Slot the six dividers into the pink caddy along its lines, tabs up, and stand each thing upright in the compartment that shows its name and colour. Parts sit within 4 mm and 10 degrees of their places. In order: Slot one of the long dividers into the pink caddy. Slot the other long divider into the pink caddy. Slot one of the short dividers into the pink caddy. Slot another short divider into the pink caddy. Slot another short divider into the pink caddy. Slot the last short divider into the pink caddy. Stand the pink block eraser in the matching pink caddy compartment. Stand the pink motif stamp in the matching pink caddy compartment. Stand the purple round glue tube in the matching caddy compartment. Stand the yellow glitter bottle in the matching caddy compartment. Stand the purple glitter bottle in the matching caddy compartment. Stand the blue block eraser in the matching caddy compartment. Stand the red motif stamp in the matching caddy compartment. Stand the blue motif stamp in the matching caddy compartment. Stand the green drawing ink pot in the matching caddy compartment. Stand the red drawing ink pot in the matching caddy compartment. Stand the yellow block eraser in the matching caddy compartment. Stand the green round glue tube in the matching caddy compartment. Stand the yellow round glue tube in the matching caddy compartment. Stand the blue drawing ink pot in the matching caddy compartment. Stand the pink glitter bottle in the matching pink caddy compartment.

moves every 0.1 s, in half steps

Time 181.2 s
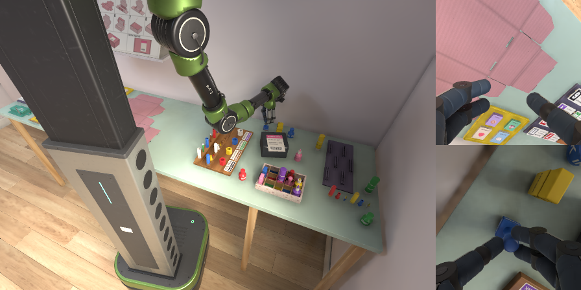C542 R566686502503600492532491406007t500488644i512511646m488512646e502634436 L331651520481596521402483491039t500529645i512473646m488473646e367640433

R500484498t500509496i500493497m500492497
R498470498t500508497i500494498
R498458498i500493498m500492497
R498456498
R500468498
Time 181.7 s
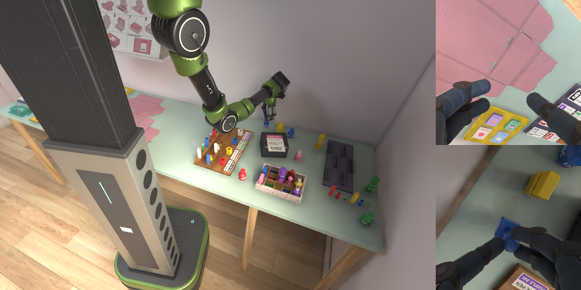C542 R566680502503600492532491406007t500488644i512511646m488512646e503633437 L331651520481596521402483491039t500529645i512473646m488473646e367640433

hold
hold
Rt500507498i500494498m500493498
hold
Rt500506498i500495498m500494498
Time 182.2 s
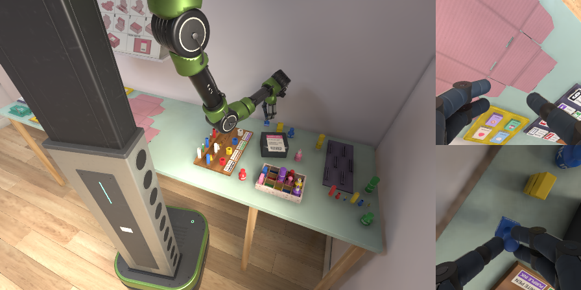C542 R566678502503600492532491406007t500488644i512511646m488512646e503633437 L331651520481596521402483491039t500529645i512473646m488473646e367640433

R499480494500502500500i500496498m500495498
R497448488500504500500t500504499i500497499m500496499
R498418466500512500500t500503499m500497499
R501402432500526500500i500498499
R503408397500540500500t500503499
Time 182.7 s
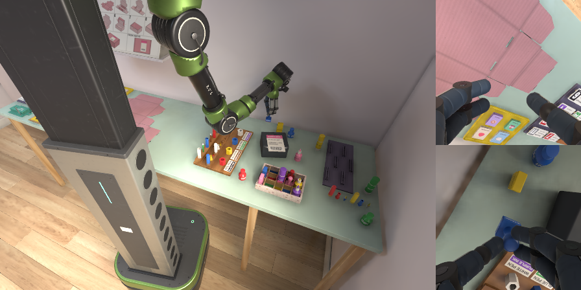C542 R566666496503600492523491403008t500487645i512512646m488512646e503634435 L331651520481596521402483491039t500529645i512473646m488473646e367640433

R503428368498552498500t500502499i500499500m500497499
R501452352498560498500
R501468344498566498500m500498499
R503478341498570500500
R505482341498572500500
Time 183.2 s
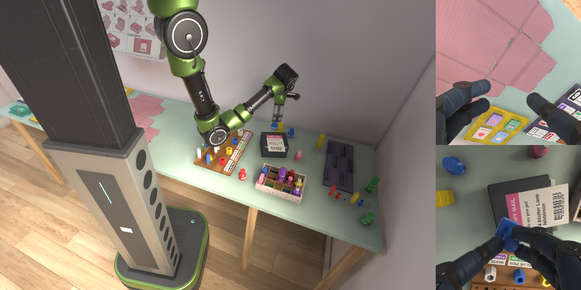C542 R567657465499600491479491403008t500487645i512512646m488513646e494638423 L331651520481596521402483491039t500529645i512473646m488473646e367640433

R504482339498574500500
R504482339498576498500t500503499i500497499m500496499
R504482339496578499500
R502482339496580499500
R504484339496582501500i500498499m500497499
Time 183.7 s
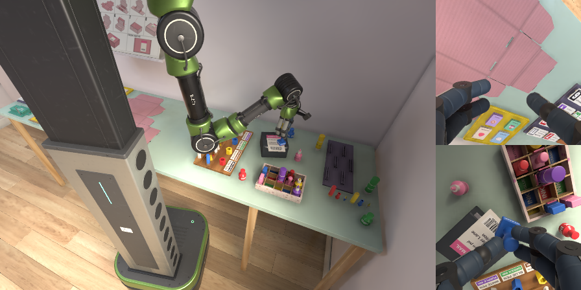C542 R568653432494600492431490428008t500487645i512512646m488512646e486640416 L331651520481596521402483491039t500529645i512473646m488473646e367640433

R504484337496582501500
R504494339496582501500
R505512341496580501500
R505546357496572501500
R504586382496558501500
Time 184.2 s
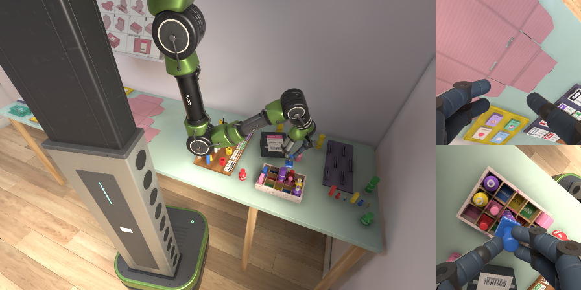C542 R569655400490599496403489477008t500487645i512512646m488512646e484640413 L331651520481596521402483491039t500529645i512473646m488473646e367640433

R502608418498540500500
R500610453498524498500
R499586478
R498552492
hold
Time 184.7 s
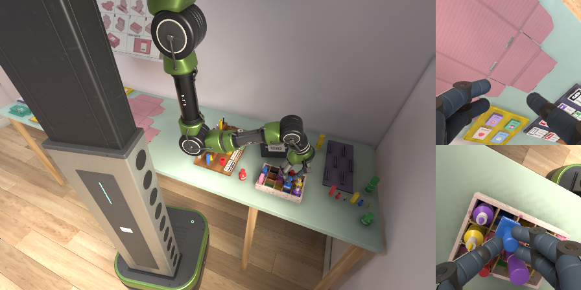C542 R569673392489599497401489491008t500487645i512512646m488512646e478640414 L331651520481596521402483491039t500529645i512473646m488473646e367640433

hold
hold
hold
R500500500502498498500
R502502500503498497500
R500512500
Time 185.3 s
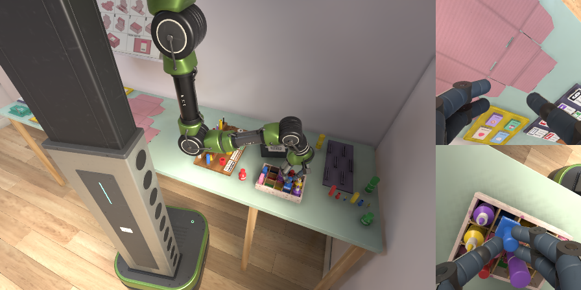C542 R569674392491600497401490490008t500487645i512512646m488512646e477640414 L331651520481596521402483491039t500529645i512473646m488473646e367640433

R500526500
R500538498
R500546498
R500542498
R498534498
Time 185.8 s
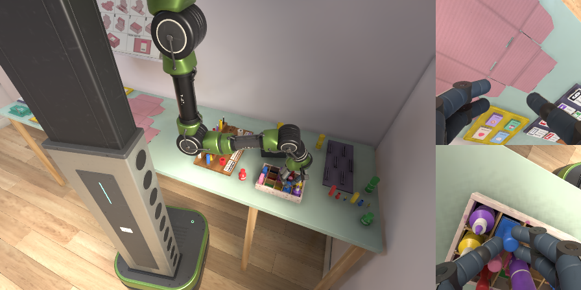C542 R569682392491600498401490490008t500487645i512512646m488512646e475640414 L331651520481596521402483491039t500529645i512473646m488473646e367640433

R498522498
R498514498
hold
R500502500
Ri500499500
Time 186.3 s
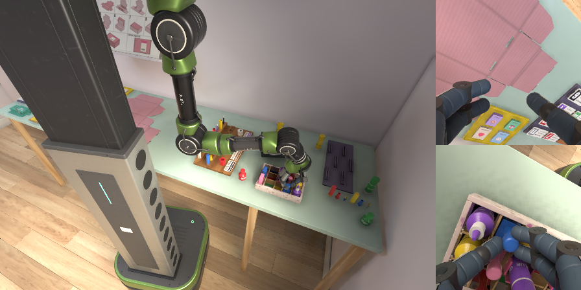C542 R569684392491600498401491490008t500487645i512512646m488512646e475640415 L330651520481596521402483491039t500529645i512473646m488473646e367640433

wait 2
Rt500501500m500498500
Rt500499500i500499500m500499500
Rt500498500i500501500m500501500
Rt500497500i500503500m500503500
Rt500496500i500504500m500504500
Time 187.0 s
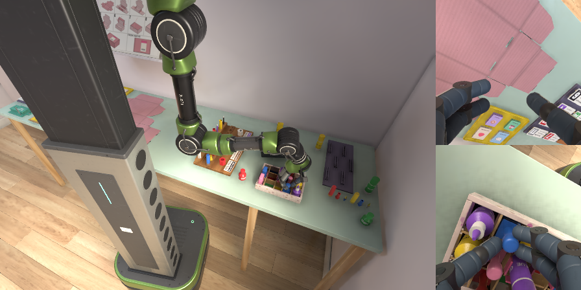C542 R569684393491600498401491490012t500484645i512514646m488514647e475640415 L330651520481596521402483491039t500529645i512473646m488473646e367640433

Ri500504500m500504500
Rt500499500
Rt500499500i500502500m500502500
Ri500502500
Rt500499501m500501500
hold
Rt500499500
Rt500499500
hold
R498496498
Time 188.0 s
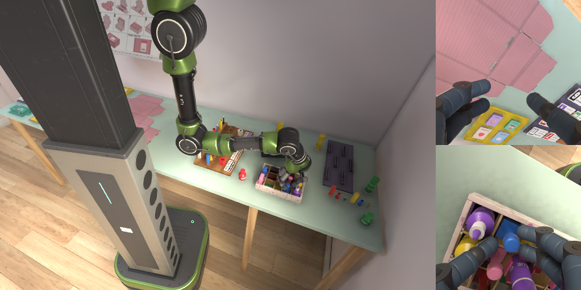C542 R569684393491600498401491490021t500480645i512518646m488518647e475640415 L331651520481596521402483491039t500529645i512473646m488473646e367640433

R498478498
R502456498t500496500i500504500m500504500
R518436490500500498500
R541428480496502499500
R576440466491502498500i500502500m500502500
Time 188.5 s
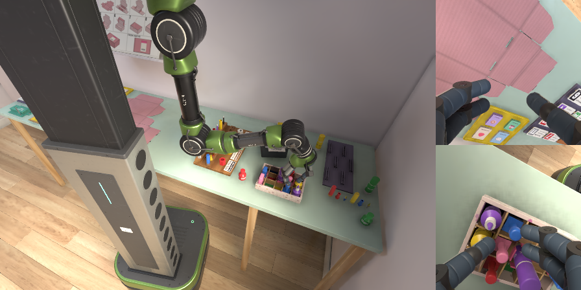C542 R573674391492600496401491490028t500477645i512522647m488522647e479640414 L330651520481596521402483491039t500529645i512473646m488473646e367640433

R607460455487502499500
R627482446485502499500
R637496442484502500500
R640506439481502498500
R640510439481502498500
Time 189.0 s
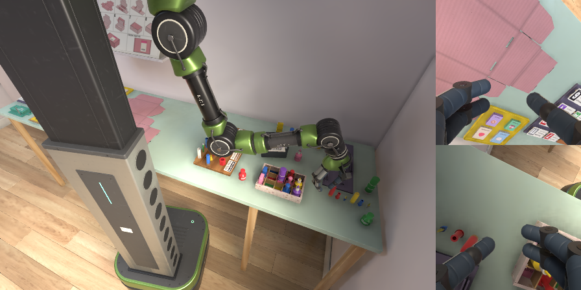C542 R600672379491599485401490493029t500477645i512523647m488523647e503636407 L331651520481596521402483491039t500529645i512473646m488473646e367640433

R638510440483502498500
R638512440483500498500
R636518438483500496500
R630528440483498496500
R604540444485498497500
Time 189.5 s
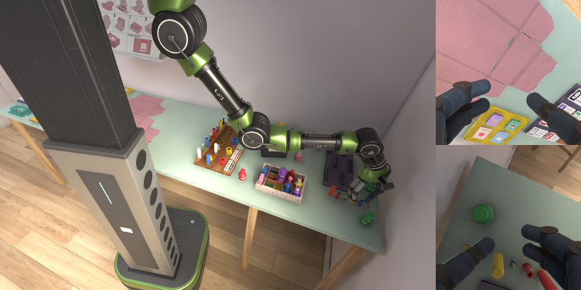C542 R628676366491596474401490495029t500477645i512523647m488523647e529622401 L331651520481596521402483491039t500529645i512473646m488473646e367640433

R573548453
R538538469493500497500
R514522482
hold
hold
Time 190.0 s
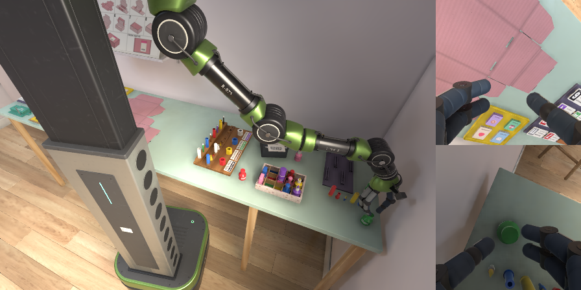C542 R636682361492595470401490495029t500477645i512523647m488523647e540612398 L331651520481596521402483491039t500529645i512473646m488473646e367640433

hold
hold
hold
R499516494
R497528488t500504500i500496500m500495500
R497528488t500505500i500490500
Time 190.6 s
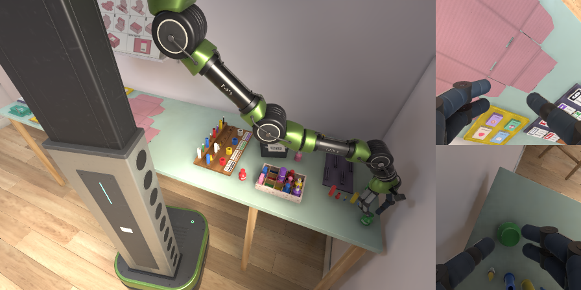C542 R636684361492595470401490495028t500477645i512522647m488522647e540612398 L331651520481596521402483491039t500529645i512473646m488473646e367640433

Rt500505500i500495500m500495500
Rt500505500i500495500m500495500
Rt500505500i500496500m500495500
Rt500503499i500497499m500497499
Rt500511495i500490496m500491496
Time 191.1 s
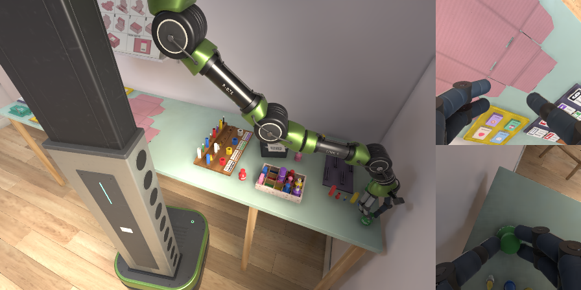C542 R636686360492595470401490495014t500484646i512515647m488515647e541611397 L331651520481596521402483491039t500529645i512473646m488473646e367640433

Rt500520490i500484493m500485493
R498496500t500521490i500484493m500484493
R499484504t500521489i500483492m500483492
R500470508t500522489i500482492m500481492
R500460510
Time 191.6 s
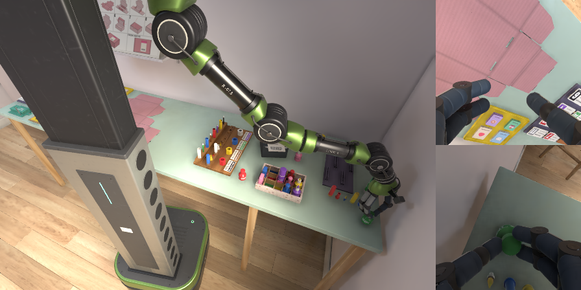C542 R636685360492595470401491495010t500487644i512513646m488514646e540612397 L331651520481596521402483491039t500529645i512473646m488473646e367640433

R500458510t500522489i500481492
R500468508m500480491
hold
hold
hold
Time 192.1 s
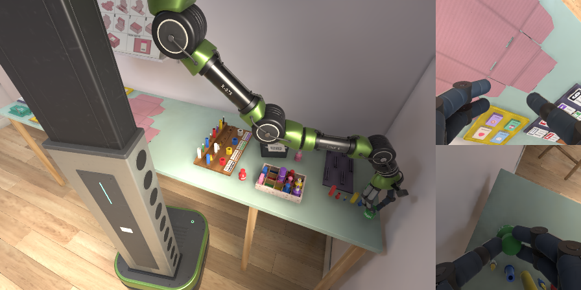C542 R636679362492595470401490495010t500487644i512512646m488514646e540613398 L331651520481596521402483491039t500529645i512473646m488473646e367640433

hold
R496468509t500521489i500482492m500481492
R492438520500496500500
R476408538502490500500
R452394552502482500500
